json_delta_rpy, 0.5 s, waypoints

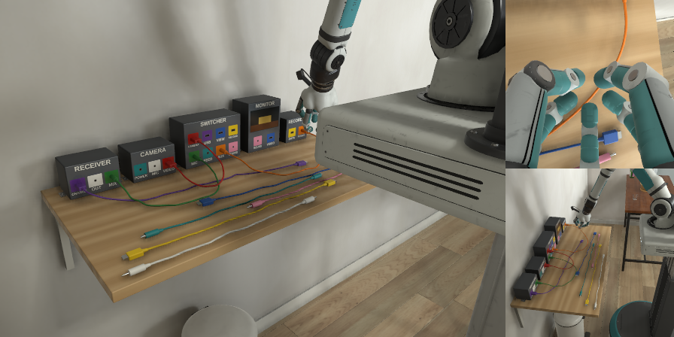R 587 -271 1027, 39 -33 -86, -85 -49 -20, 26, tips 0 -21 147, 20 -6 146, 13 17 147, -12 17 146, -20 -6 146. Base. Camera -161 588 1336, 71 -59 -38, -63 -77 1

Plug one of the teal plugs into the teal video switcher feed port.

{"arm": {"position": {"x": -83.4, "y": 118.5, "z": -16.7}, "rotation": {"roll": -6.1, "pitch": -4.7, "yaw": -31.7}, "grip": 0.17, "thumb": {"thumb_x": 0.0, "thumb_y": -0.2, "thumb_z": 0.1}, "index": {"index_x": 0.9, "index_y": -0.4, "index_z": 0.5}, "middle": {"middle_x": 0.2, "middle_y": 0.3, "middle_z": 0.1}, "ring": {"ring_x": -0.3, "ring_y": 0.2, "ring_z": 0.1}, "little": {"little_x": -0.6, "little_y": -0.2, "little_z": 0.6}}, "base": {"forward": 0.2, "left": 0.0, "turn_left": 0.0}}
